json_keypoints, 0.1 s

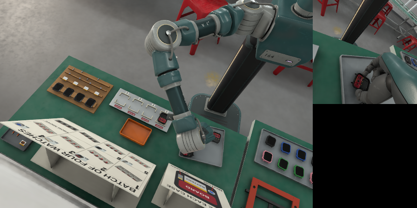R 440 -199 15, 0 0 -100, -85 53 0, 20, tips 15 21 124, 15 69 125, 6 43 70, -10 41 62, -21 40 56. Base. Camera 793 -331 827, -48 -6 -87, -29 95 9
{"arm": {"points": [440.3, -198.9, 134.7, 457.0, -209.5, 14.6, 422.8, -188.3, 14.7], "thumb": [14.9, 21.0, 124.1], "index": [15.2, 69.3, 125.2], "middle": [6.4, 43.1, 69.6], "ring": [-9.6, 40.7, 61.7], "little": [-20.8, 39.9, 56.0]}, "base": [0.0, 0.0, 0.000]}

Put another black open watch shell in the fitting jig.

{"arm": {"points": [440.1, -199.2, 135.3, 450.6, -206.0, 15.3, 428.7, -192.4, 15.3], "thumb": [15.1, 29.8, 122.4], "index": [16.2, 60.3, 123.3], "middle": [6.4, 43.1, 66.7], "ring": [-9.6, 40.6, 59.1], "little": [-20.8, 39.7, 54.1]}, "base": [-0.1, -0.1, 0.000]}
